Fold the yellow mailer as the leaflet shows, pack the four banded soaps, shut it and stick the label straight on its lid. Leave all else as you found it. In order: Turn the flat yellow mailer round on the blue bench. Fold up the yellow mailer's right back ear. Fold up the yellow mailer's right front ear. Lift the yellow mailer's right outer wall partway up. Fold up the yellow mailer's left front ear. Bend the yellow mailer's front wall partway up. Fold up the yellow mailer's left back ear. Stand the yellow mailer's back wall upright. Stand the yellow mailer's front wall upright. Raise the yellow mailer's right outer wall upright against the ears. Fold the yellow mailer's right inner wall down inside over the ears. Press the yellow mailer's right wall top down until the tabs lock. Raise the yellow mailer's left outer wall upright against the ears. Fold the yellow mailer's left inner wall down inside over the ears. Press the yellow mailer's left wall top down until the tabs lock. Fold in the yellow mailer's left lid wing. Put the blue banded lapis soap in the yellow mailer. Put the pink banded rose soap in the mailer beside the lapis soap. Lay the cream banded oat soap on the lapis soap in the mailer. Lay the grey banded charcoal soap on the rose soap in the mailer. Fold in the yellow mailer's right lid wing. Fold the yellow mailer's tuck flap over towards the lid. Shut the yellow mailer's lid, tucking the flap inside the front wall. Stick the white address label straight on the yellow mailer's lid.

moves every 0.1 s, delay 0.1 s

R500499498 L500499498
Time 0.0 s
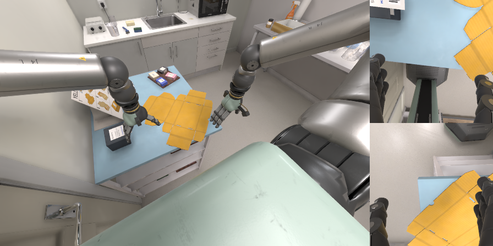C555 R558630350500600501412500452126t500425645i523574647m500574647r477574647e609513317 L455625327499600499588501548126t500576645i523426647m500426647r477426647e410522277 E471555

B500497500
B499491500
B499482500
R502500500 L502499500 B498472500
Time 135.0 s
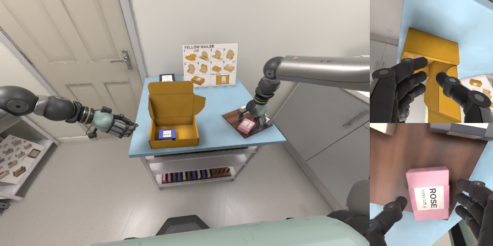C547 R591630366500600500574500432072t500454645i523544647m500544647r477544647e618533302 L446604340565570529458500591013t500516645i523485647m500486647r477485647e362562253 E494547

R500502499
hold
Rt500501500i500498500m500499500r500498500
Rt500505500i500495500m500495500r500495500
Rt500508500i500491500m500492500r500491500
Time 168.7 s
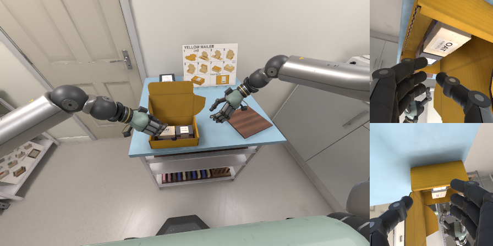C547 R541607366427567489507491401055t500463645i523536646m500536646r477536647e622540300 L482608345565570529459500591013t500516645i523485647m500486647r477485647e376570279 E494547

R503501522497501516500 L530508513501500499500
R503500521498502516500 L525509515
R503499520498502516500 L522509516
R502499520497502515500 L522509517
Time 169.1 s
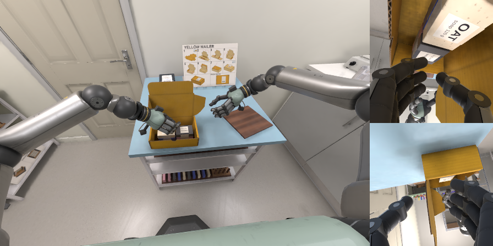C547 R543607376413547488507489401055t500463645i523536646m500536646r477535647e620549304 L494612351565570530459500591013t500516645i523485647m500486647r477485647e386574288 E494547

R498501525497502512500 L516510513
R492501532497501508500 L507510505
R488500530497501505500 L500510501e502502501
R489500520498501502500 L498510499
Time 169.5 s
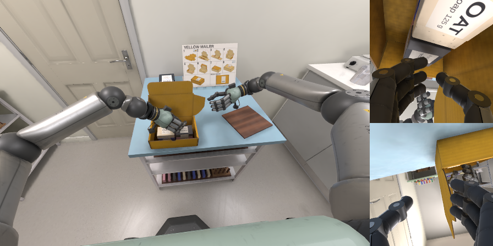C547 R540607388407534488507485401055t500463645i523536646m500536646r477535647e607557313 L498617355565570530459500591013t500516645i523485647m500486647r477485647e390576291 E494547

R494499510 L499507498500500500500
R498498503500500500500 L499505497
Li500499501
Li500498501
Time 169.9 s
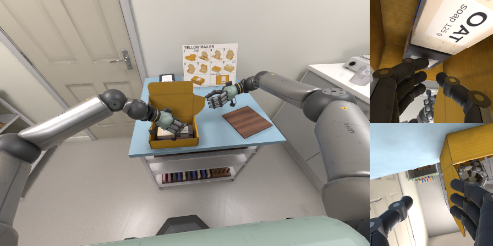C547 R539607392407534487508484402055t500463645i523536646m500536646r477535647e603558316 L499618355566569530459500591013t500516645i523487645m500486647r477485647e390576292 E494547

Li500497502
Li500496502
R499499499
R497499499 Li500496502
hold
R498500499 Li500495502
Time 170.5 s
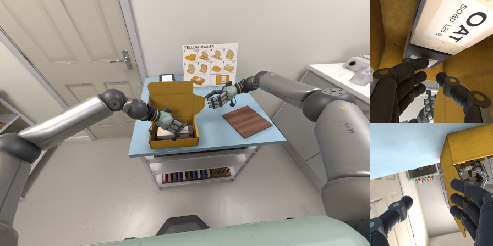C547 R538607392407534487507484402055t500463645i523536646m500536646r477535647e603558316 L499618355566569530459500591013t500516645i523487646m500486647r477485647e390576291 E494547

hold
Li500495503
hold
R488498496 L499506498i500495503
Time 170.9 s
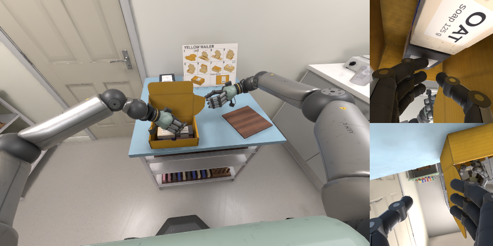C547 R538608392407534487507484402055t500463645i523536646m500536646r477535647e603558316 L499618355566569530459500591013t500516645i523487646m500486647r477485647e390576291 E494547

R470497493501500500500 L499509498i500494503
R468497485 L499512498
R480498475501501500500 L498513498
R492499469502501501500 Li500493503
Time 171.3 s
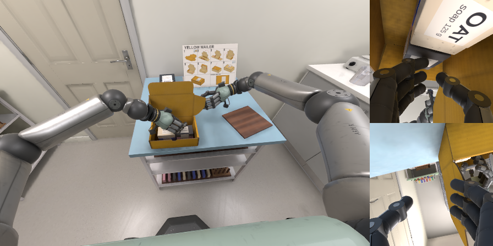C547 R528607388407534488507485401055t500463645i523536646m500536646r477535647e605559315 L499618356566569530459500591013t500516645i523487646m500486647r477485647e390576292 E494547

R495498466505500501500
R489496469508500500500 L498513499i500492504
R479496475508500500500m500501500 L498513499i500491504
R472498485t500502500i500499500m500499500r500501500 Li500491504
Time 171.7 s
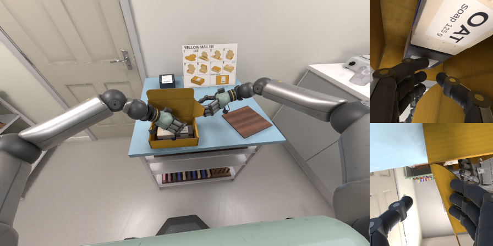C547 R523606374406534493506495400053t500463645i523536646m500534646r477530645e619561305 L498618356566569530459500591013t500516645i523488645m500486647r477485647e389576292 E494547

R467500496498499500500t500506499i500497500m500497500r500501501 Li500490505
R468501500495499500500t500515497i500492499m500494499r500500501 Li500488506
R476501500t500526493i500486498m500488498r500496501 Li500484508
R484501499498500499500t500531488i500482496m500482496r500493500 Li500481508
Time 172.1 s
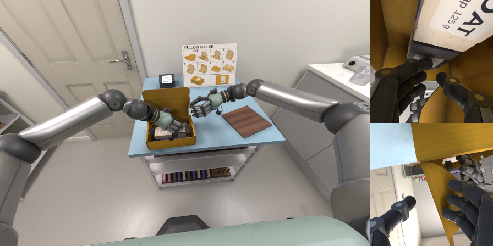C547 R514606373406533490507492401035t500474643i523529646m500527645r477523644e615563308 L498618356566569530459500591013t500516645i523492643m500486647r477485647e390576292 E494547

R490500501t500526490i500483497m500483497r500488499 Li500480508
R492500502499500499500t500517494i500487498m500487498r500488499 Li500479508
R492499501498500499500t500485508i500506503m500507504r500505503 Li500478508
R492498499t500484508i500506504m500507504r500506502 Li500477508
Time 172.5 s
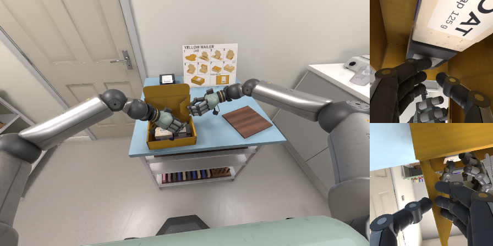C547 R511606374407534490507490401001t500493637i523513643m500512643r477520645e614563309 L498618356565569530459499591013t500516645i523491644m500486647r477485647e390576292 E494547

Ri500503503m500504503 Li500476508
R496500500m500497501 Li500474508
Ri500495500 Li500474508
R500500500i500495500m500495500 Li500473508
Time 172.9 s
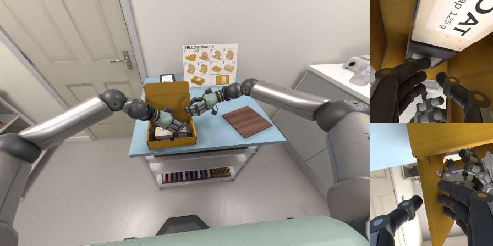C547 R509606374407534489507489401022t500477645i523517647m500517647r477526647e613563310 L498618356565569530459499591013t500516645i523490645m500486647r477485647e390576292 E494547

Ri500495500m500501500 Li500472508
R500499500i500495500m500501500 Li500471507
Ri500495500 Li500470507
R500499499i500495500 Li500469507
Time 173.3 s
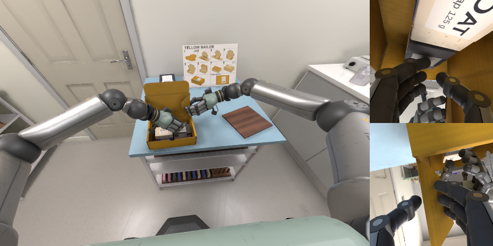C547 R510606374407534489507489401023t500476645i523512647m500517647r477526647e613563310 L498618357565569530459499591013t500516645i523489645m500486647r477485647e390576292 E494547

Ri500495500 Li500468507
Ri500495500 Li500468507
Rt500501500i500499500m500499500r500499500 Li500467507
Rt500505499i500499499m500497499r500497499
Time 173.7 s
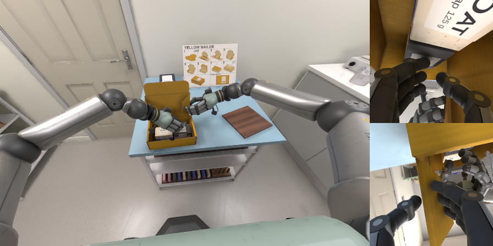C547 R510606373407534489507489401023t500476645i523507647m500517647r477526647e613563309 L498618357565569531459499591013t500516645i523489646m500486647r477485647e390576292 E494547

Li500466506
Ri500499499m500497499r500497499 Li500465506
Rt500503499
Li500466506
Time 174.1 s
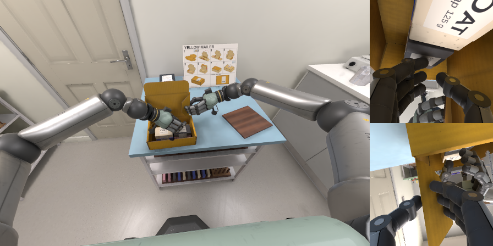C547 R510606373407534489507489401019t500479644i523507646m500516646r477525646e613563309 L498618357566569531459499591013t500516645i523485646m500486647r477485647e390576292 E494547

R501500500
Rt500504499i500498499m500496499r500496500 Li500469505
R501500500t500505498
Rt500506498i500497499m500495499r500496499 Li500470505
Rt500507498i500497499r500496499 L502514494
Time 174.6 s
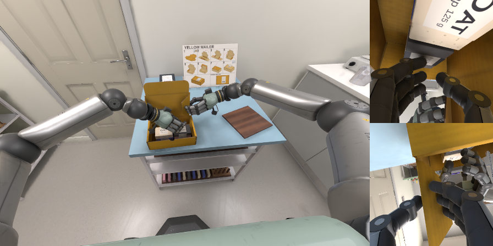C547 R510606373407534489507489401016t500480644i523505645m500515646r477523646e613563309 L498618357566569530459499591013t500516645i523484647m500486647r477485647e390576292 E494547

Rt500507498i500497499m500495499r500496499
Rt500508497i500496499 Li500471505
Rt500508497i500495499m500495498r500496499
Rt500509497m500494498r500496499 Li500472506
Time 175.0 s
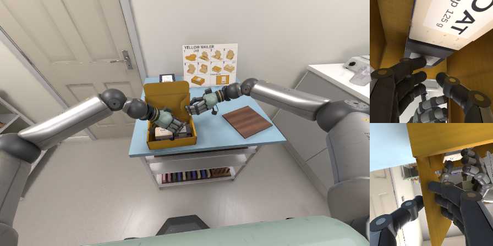C547 R510606373407534489507489401012t500483643i523504645m500513646r477521646e613563309 L498618357566569530459499591013t500516645i523484647m500486647r477485647e390576292 E494547

R502499499t500509497i500494498m500494498r500496499
R503499499t500510496i500493497r500496499
R504499500t500508498i500495498 Li500473506
R504499500t500503499i500499500m500499500r500499500
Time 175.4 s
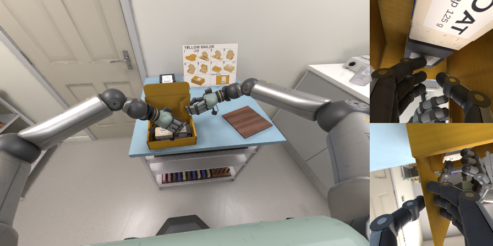C547 R510606373407534489507489401008t500485643i523502645m500510645r477519645e614563309 L498618357566569530459499591013t500516645i523484647m500486647r477485647e390576292 E494547

R505499500t500499500i500501500m500501500r500501500
R505500500
R505500500i500501500m500501500 Li500473505
R504500500 Li500473505
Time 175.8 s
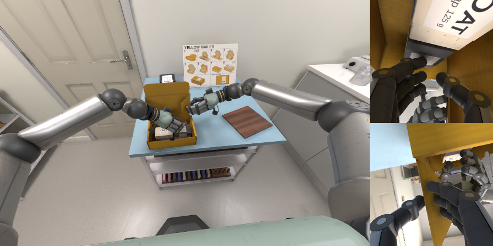C547 R511606373407534489507489401012t500482644i523503645m500512646r477521646e614563309 L498618357566569530459499591013t500516645i523485647m500486647r477485647e390576292 E494547

R504500501t500501499i500502500m500501500r500500499 Li500473505
R511500502t500497499i500505500m500505500r500503499 Li500474505
R522500502t500499499i500504500m500503500r500501500
R533499504t500496499i500506500m500506500r500504500
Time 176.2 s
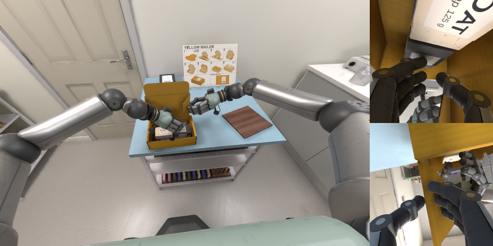C547 R514606374407534489507489401013t500481644i523505645m500513646r477522645e615562308 L498618357566569530459499591013t500516645i523485647m500486647r477485647e390576292 E494547

R539497506501500499500t500492501i500512501m500509501r500507501
R529485504504500494500t500489501i500518501m500512501r500510501
R513473501507500489500t500489502i500519501m500512501r500509501
R504464499509500486500t500493501
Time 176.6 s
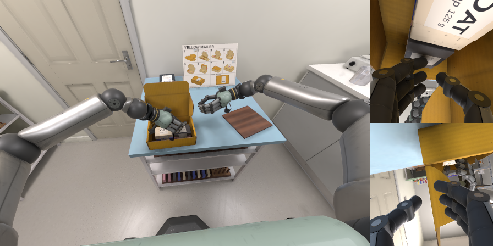C547 R528602376409540491506493400032t500474644i523519646m500523647r477530646e619554305 L498618356566569530459499591013t500516645i523485647m500486647r477485647e390576292 E494547

R502462498510500484500t500497501i500508500r500502500e499458497
R502461498510500484500r500499500e498457496
R501461498510500484500r500498500
R501462498510500484500r500497500
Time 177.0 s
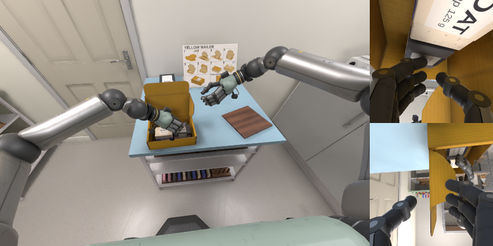C547 R529587376419558498505505400042t500469645i523529646m500529647r477534646e620540303 L498618357566569530459499591013t500516645i523485647m500486647r477485647e390576292 E494547

R501464498509501485500r500497500
R501477498506500490500
R501492499 Li500474505
hold
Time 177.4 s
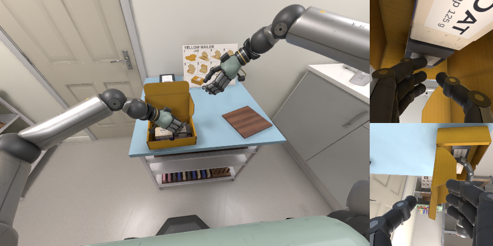C547 R530574375432573507507516402042t500469645i523530646m500529647r477531646e617527301 L498618357566569530459499591013t500516645i523485647m500486647r477485647e390576292 E494547

hold
R497517500497499507500t500499500i500501500m500501500r500501500 L501515495
R493533500493498514500t500498500i500502500m500502500 L501516495i500475506
R494540500492497517500 L502517495
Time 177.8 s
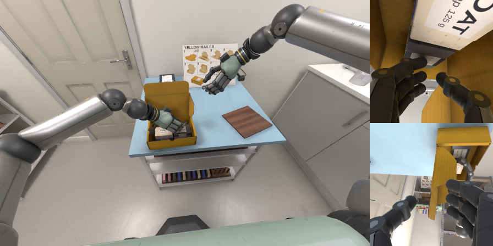C547 R529576375430571505507515401043t500469645i523530646m500530647r477530646e617529302 L498618357566569530459499591013t500516645i523485646m500486647r477485647e390576292 E494547

R493540500492497517500t500498500r500501500
R493540499492497517500
R492540500492497517500
R490536499493497515500
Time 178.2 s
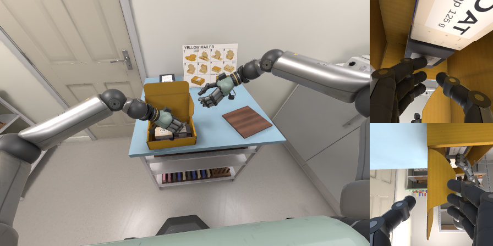C547 R525595375413548493510503401046t500467645i523531646m500531647r477531646e619551306 L498618357566569530459500591013t500516645i523485646m500486647r477485647e390576292 E494547

R486530498495498512500t500498500i500502500m500502500r500502500
R478518496496499508500 Li500475506
R472507496497500503500t500501500i500499500m500499500r500499500
R471502498497500500500t500504499i500498500m500497499r500498500
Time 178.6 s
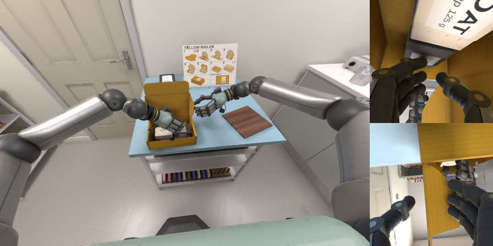C547 R517606374407534487513497401048t500466645i523533646m500532647r477533646e614561309 L498618357566569530459500591013t500516645i523485646m500486647r477485647e390576292 E494547

R475501500496500499500t500510498i500495499m500494499r500494499
R482500501496501499500t500519495i500490498m500490498r500490498
R489499502t500516496i500492499m500492499r500492499
R492500501498500500500t500506499i500497500m500497500r500497500
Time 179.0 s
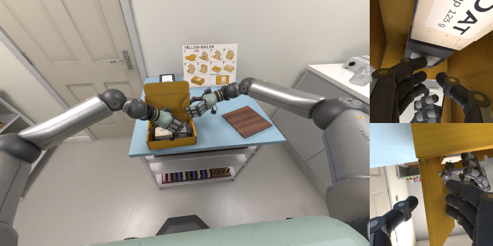C547 R508606374407534486513492401030t500477643i523526645m500525645r477526645e610563312 L498618357566569530459500591013t500516645i523485646m500486647r477485647e390576292 E494547

R493500501t500498502i500499501m500499501r500499501
R493500501499500500500t500497502i500499501m500499501r500498501 Li500475506
R494500501
R496500501499500499500t500500501i500498500m500498500r500497500
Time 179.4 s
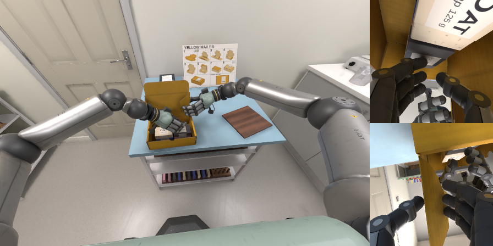C547 R505606374407533485513490401025t500479643i523524646m500523646r477524646e607563313 L498618357566569530459500591013t500516645i523485646m500486647r477485647e390576292 E494547

Rt500501500i500498500m500498500
Rt500497502i500499501m500500501r500500501
Rt500498501m500499500r500502501
Rt500502501i500497500m500496500
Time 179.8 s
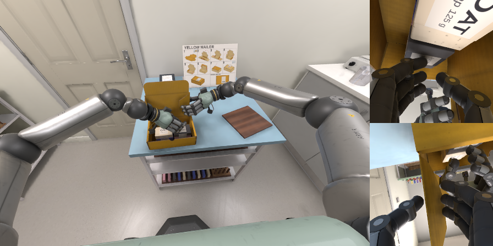C547 R505606375407534484513490401025t500479644i523522646m500522647r477523646e607563314 L498618357566569530459500591013t500516645i523485646m500486647r477485647e390576292 E494547

Ri500495500m500495500
Rt500504500i500494500m500495500
Rt500504500i500495500m500501500 Li500476506
Rt500504500i500495500m500501500
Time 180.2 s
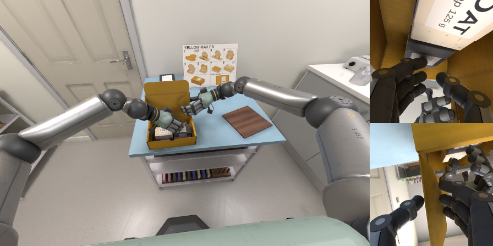C547 R504606375407534484513489401020t500481645i523518647m500519647r477524647e607563314 L498618357566569530459500591013t500516645i523485646m500486647r477485647e390576292 E494547

R500500500t500504500i500495500
Rt500504500i500495500
Rt500504501i500499500
Rt500504498i500496498m500497499r500497499
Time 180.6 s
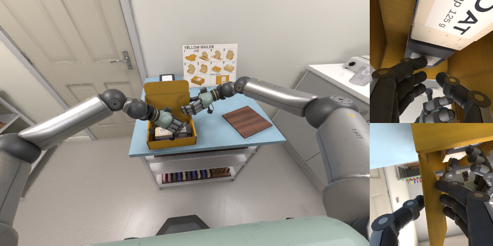C547 R504606375407534484513489401018t500484645i523514647m500520647r477525647e607563314 L498618357566569530459500591013t500516645i523485646m500486647r477485647e390576292 E494547

Rt500515493i500490496m500491497r500491498
Rt500524486i500484493m500485495r500485496
Rt500526484i500483492m500484494r500484495
Rt500522487i500485494m500486495r500487496
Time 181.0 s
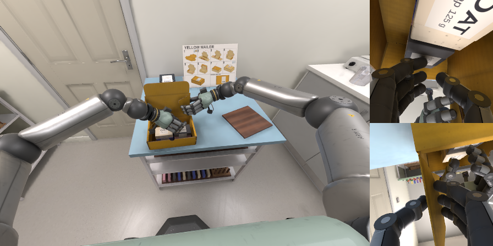C547 R504606374407534484513489401003t500493642i523509645m500513645r477518645e607563314 L498618357566569530459500591013t500516645i523485646m500486647r477485647e390576292 E494547

Ri500485494
R502498500
hold
Rt500522488 Li500477506
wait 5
R502498500
R503498500i500485493m500487495r500488495
R504498500t500517491i500488495m500490497r500491497
R505498500t500506497i500496498m500497499r500497499
Rt500500499i500501500m500501500r500501500
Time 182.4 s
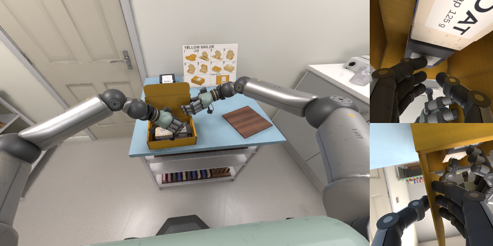C547 R504606374407534484513489401002t500492643i523508646m500513646r477517645e607563313 L499618356566569530459500591013t500516645i523485646m500486647r477485647e390576292 E494547

R506499501t500500499
R506499501t500500499i500501500r500501500 Li500478506
R506500501t500500499m500501500r500501500
R507501501i500500499m500501499
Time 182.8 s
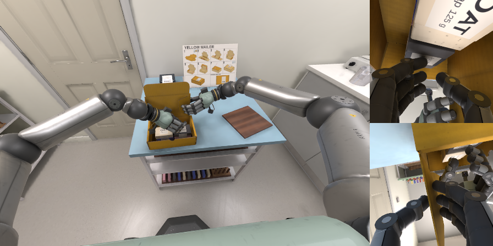C547 R506606375407534484513490401008t500489643i523511646m500515646r477519646e608562313 L498618356566569530459500591013t500516645i523485646m500486647r477485647e390576292 E494547

R516501503t500497499i500504499m500504499r500504499
R527501505t500496500i500505500m500502500r500502500 L501517496
R536499507t500492500i500508500m500505500r500505499
R539496508501500498500t500488501i500510501m500508501r500509500
